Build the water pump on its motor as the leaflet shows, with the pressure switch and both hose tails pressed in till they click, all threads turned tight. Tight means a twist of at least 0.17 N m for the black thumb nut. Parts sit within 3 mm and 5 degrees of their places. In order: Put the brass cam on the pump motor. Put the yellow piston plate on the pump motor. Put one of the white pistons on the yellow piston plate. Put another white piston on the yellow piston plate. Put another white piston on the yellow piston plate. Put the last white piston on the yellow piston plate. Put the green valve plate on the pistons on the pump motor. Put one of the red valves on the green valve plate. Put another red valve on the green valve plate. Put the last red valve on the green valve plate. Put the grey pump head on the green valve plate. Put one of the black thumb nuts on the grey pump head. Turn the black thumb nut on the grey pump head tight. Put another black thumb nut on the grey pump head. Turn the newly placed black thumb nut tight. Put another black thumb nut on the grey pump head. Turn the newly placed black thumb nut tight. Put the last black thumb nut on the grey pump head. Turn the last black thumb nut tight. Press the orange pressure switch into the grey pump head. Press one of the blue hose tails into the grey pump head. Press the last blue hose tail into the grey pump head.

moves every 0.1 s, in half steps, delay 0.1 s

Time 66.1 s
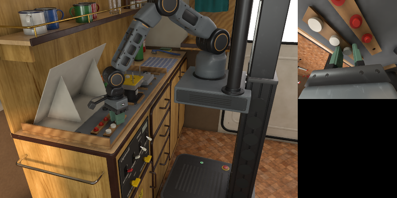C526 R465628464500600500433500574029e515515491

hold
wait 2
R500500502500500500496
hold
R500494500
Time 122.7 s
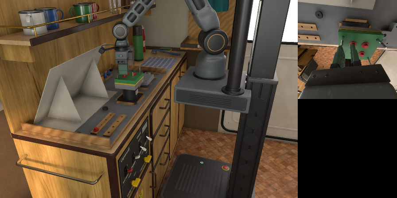C526 R469593515499600500504500600019e534490520

R472534409500480500500
R468540407500480500500
R468540407498480500500
R466540407498478500500
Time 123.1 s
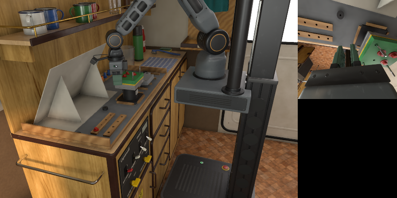C526 R463600495500600500491500600019e527495512

R466540407500478500500
R466538407500478500500
R466538407498478502500
R466540409498480502500
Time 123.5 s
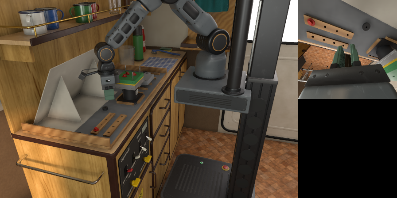C526 R455608476500600500475500597019e518505502

R468540409498480500500
R466540409500478500500
R468536417500480500500
R475530433498484500500
